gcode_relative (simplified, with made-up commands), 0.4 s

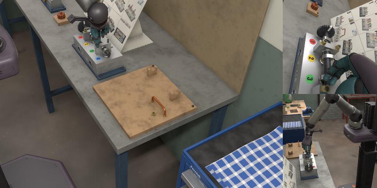R 503 57 118, 1 -1 -100, 44 90 0, 20, tips 15 29 124, 24 65 125, 6 64 125, -10 41 66, -21 40 59. Base. Camera -13 -1066 971, 41 60 -69, 84 -53 3

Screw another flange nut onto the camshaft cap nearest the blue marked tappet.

G91 G1 X0.1 Y-0.2 Z-0.7 A0.3 B0.3 C47.4 S20.6
